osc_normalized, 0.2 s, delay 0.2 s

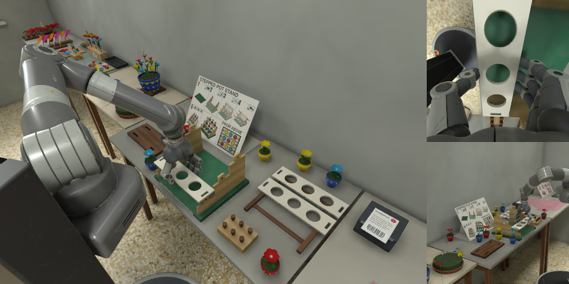R 431 -30 109, 0 0 -100, 87 -49 0, 74, tips 0 -49 176, 30 48 178, 0 48 178, -30 49 178. Base. Camera -200 -419 856, 72 28 -63, 31 -95 -6

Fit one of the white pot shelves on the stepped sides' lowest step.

[-0.001, 0.001, -0.089, 0.000, 0.000, 0.000, 0.22, 0.000, 0.000, 0.000, 0.000, 0.000, 0.000, 0.000, 0.000, 0.000, 0.000, 0.000, 0.000, 0.000, 0.000, 0.000]
